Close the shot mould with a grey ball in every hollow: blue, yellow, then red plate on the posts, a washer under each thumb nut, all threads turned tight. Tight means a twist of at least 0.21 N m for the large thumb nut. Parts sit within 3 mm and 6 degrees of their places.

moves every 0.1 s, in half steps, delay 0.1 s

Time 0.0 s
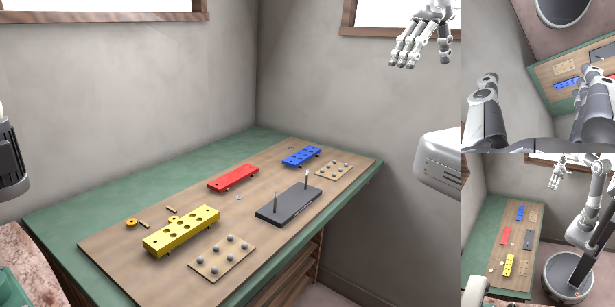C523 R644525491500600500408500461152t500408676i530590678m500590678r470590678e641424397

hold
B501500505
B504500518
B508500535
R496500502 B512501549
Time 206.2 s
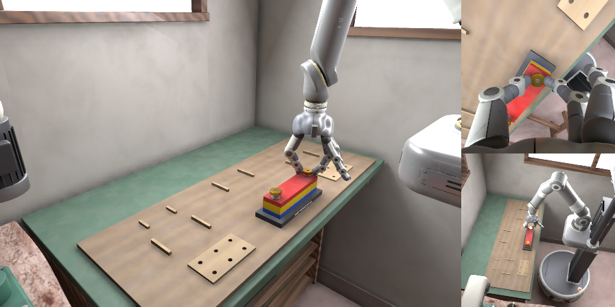C523 R558600459500600500596500471022t500475676i530595676m500520678r470606672e570442417

R500500500500554500500t500498500m500501500r500501500
R500500500500524500500t500497500m500503500
Rt500497500m500504500
Rt500496500i500502499m500504500r500501499
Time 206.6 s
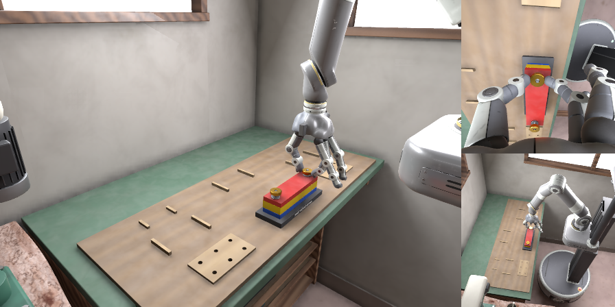C523 R557600458500600500575500433027t500472676i530595676m500523678r470606671e566443414

Rt500498500i500508496m500504500r500506496
R500498500500480500500i500515492r500512492
R500498500500444500500i500522487r500510493
R502500501500416500500i500518488r500512490
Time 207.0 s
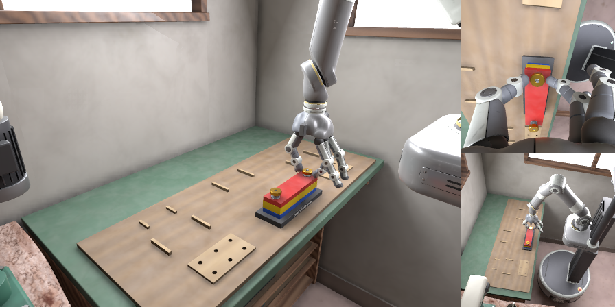C523 R557600458500600500579500438034t500469676i530602672m500527678r470609670e567443415

R502500501500400500500i500513490
R502500501500394500500i500507494r500509492
R500500500500394500500i500505496
R499500502500394500500
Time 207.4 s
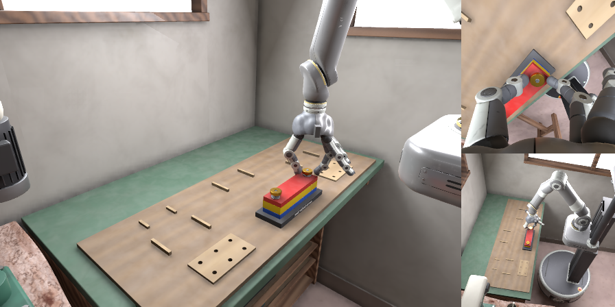C523 R558600459500600500599500516035t500469676i530622659m500528678r470616664e574441421

R499500502499392502500r500507494
R499500502499392502500r500507494
R499500502500394500500r500507494
R500500500500394500500
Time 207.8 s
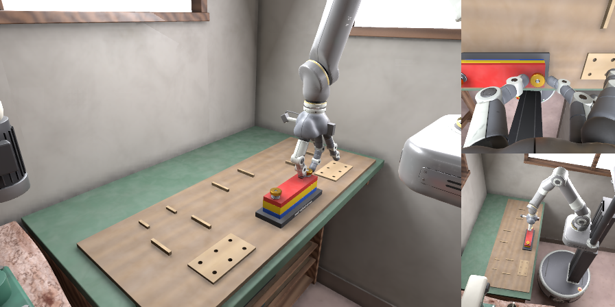C523 R557600459500600500554500584035t500469676i530625657m500528678r470620661e581441426

R500500500498394499500r500505496
R500500500498394499500e534502525
R498500499500394500500
R500500500500394500500
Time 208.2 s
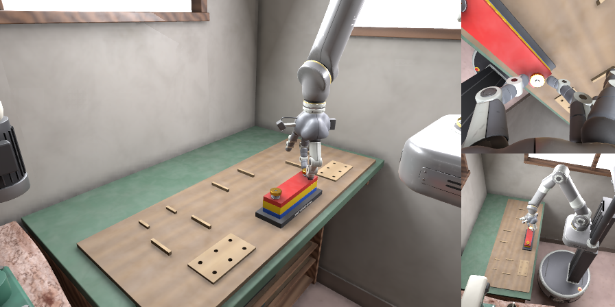C523 R557600459500600500484500599035t500469676i530624657m500528678r470624657e585441430

R498500499500394500500
R498500499500394500500
R500500500498394499500
R501500498498392499500
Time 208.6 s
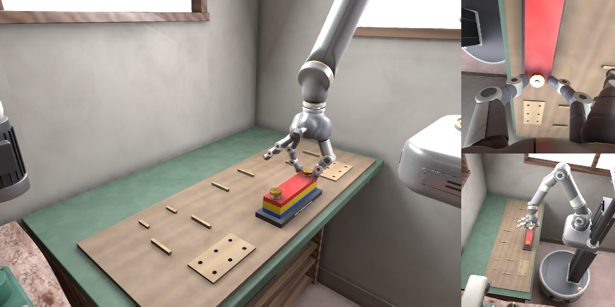C523 R557600459500600501411500546035t500469676i530624657m500528678r470625656e593442436

R501500498499392502500
R501500498500394500500
R500500500500394500500
R498500499500394500500
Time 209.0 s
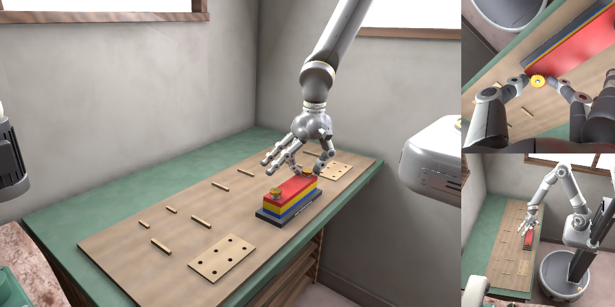C523 R557600459500600500403500475035t500469676i530624657m500528678r470625656e598443440

R501500498500394500500
R501500498500392500500
R500500500500392500500e535516526
R502500501500402500500t500505500m500495500
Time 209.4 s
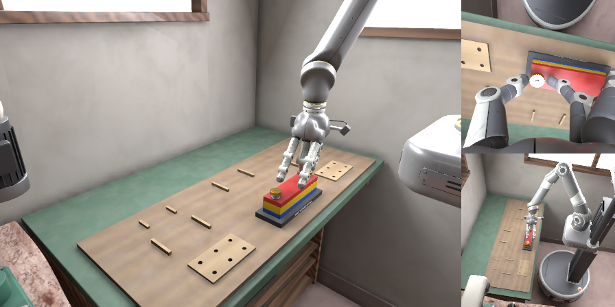C523 R557600458500600500453500412035t500469676i530624657m500528678r470625656e605446444

R502500501500420500500
R501500498500446500500m500495500
R500500500500476500500t500501500m500495500
R498500499t500499500m500495500
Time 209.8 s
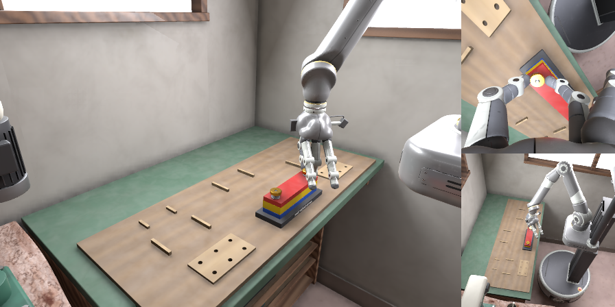C523 R557600458500600500513500401027t500473676i530624657m500523678r470625656e610448448

Rt500501500m500499500
Rt500505498i500498502m500494497r500497502
R500500500500520500500t500512496i500493506m500485494r500493506
R500500500500556500500t500518494i500493506m500476490r500493506
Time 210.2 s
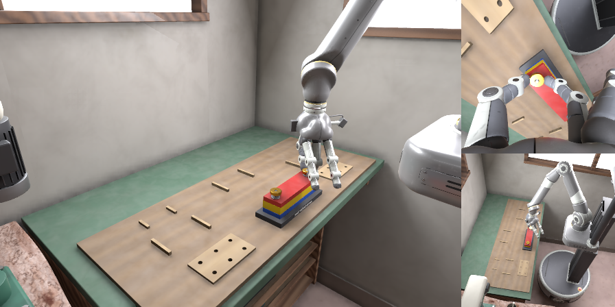C523 R557600458500600500515500401025t500473676i530624657m500521678r470624657e610448448

R499498502500584500500t500519493i500492506m500473488r500492506
R499498502500598500500t500519493i500492506m500473488r500492506
R500498500500604500500i500492506r500492506
R500498500500606500500i500492505r500492505
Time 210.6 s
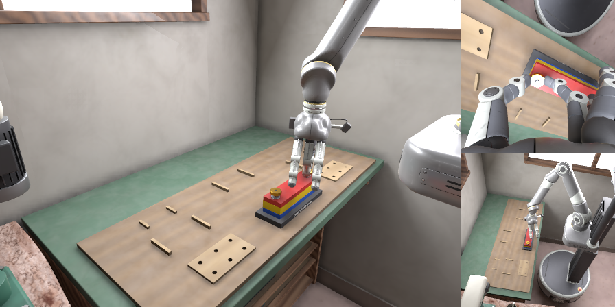C523 R557600458500600500459500409022t500475675i530615665m500520677r470615665e606446445

R500498500500606500500i500492505r500492505
R500498500500606500500i500492505r500492505
R499498502500606500500i500492505r500492505
R500498500500606500500i500492504r500492504e476492482
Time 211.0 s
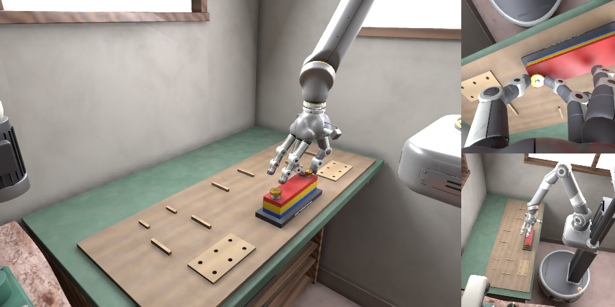C523 R557600459500600500405500468021t500475675i530605671m500520678r470605671e599443440

R500498500500606500500
R500498500500604500500r500496502
R500498500500604500500i500497501r500496502
R502498501500604500500
